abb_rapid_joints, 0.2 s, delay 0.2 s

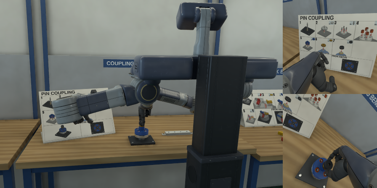R joints -12 63 -71 87 21 -105 85, 446 122 114, 2 0 -100, 100 -10 2, 15, tips 11 25 124, 18 66 126, 6 45 63, -10 44 56, -22 42 51. L joints 95 78 -100 99 61 -35 69, 501 432 111, 36 -41 -84, -75 -67 0, 27, tips 16 -18 106, 16 -76 108, 6 -43 74, -10 -40 66, -22 -39 60. Torso joints 604. Base. Camera -819 458 548, 95 -25 -20, -25 -97 3
T_ROB_R: MoveAbsJ [-12.1,63.1,-71.4,86.5,21.1,-104.8,85.3], vmax, fine, tool0;
T_ROB_R: g_MoveTo 15.2;
T_ROB_R: Set_thumb [10.6,25.3,123.7];
T_ROB_R: Set_index [18.3,66.3,125.6];
T_ROB_R: Set_middle [6.3,44.9,62.9];
T_ROB_R: Set_ring [-9.8,43.5,55.6];
T_ROB_R: Set_little [-22.0,41.6,50.7];
T_ROB_L: MoveAbsJ [94.6,78.3,-100.5,99.2,60.7,-35.3,69.0], vmax, fine, tool0;
T_ROB_L: g_MoveTo 27.2;
T_ROB_L: Set_thumb [16.3,-17.5,106.4];
T_ROB_L: Set_index [16.3,-76.1,107.7];
T_ROB_L: Set_middle [6.5,-43.3,73.9];
T_ROB_L: Set_ring [-9.9,-40.3,65.6];
T_ROB_L: Set_little [-21.5,-39.2,59.6];
Set_torso [603.7];
Set_base [0.0,0.0,0.0];

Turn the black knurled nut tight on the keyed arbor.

T_ROB_R: MoveAbsJ [-17.6,64.3,-69.4,80.6,20.8,-111.7,94.8], vmax, fine, tool0;
T_ROB_R: g_MoveTo 0.2;
T_ROB_R: Set_thumb [27.3,55.5,112.1];
T_ROB_R: Set_index [20.5,35.7,112.1];
T_ROB_R: Set_middle [6.3,44.6,63.4];
T_ROB_R: Set_ring [-9.9,43.1,55.6];
T_ROB_R: Set_little [-21.7,41.7,50.7];
T_ROB_L: MoveAbsJ [94.6,78.4,-100.5,98.9,61.2,-35.2,68.6], vmax, fine, tool0;
T_ROB_L: g_MoveTo 26.8;
T_ROB_L: Set_thumb [16.0,-18.2,106.8];
T_ROB_L: Set_middle [6.5,-43.3,74.0];
T_ROB_L: Set_ring [-10.0,-39.9,66.2];
T_ROB_L: Set_little [-20.7,-38.7,59.7];
Set_base [-0.1,-0.1,-0.1];
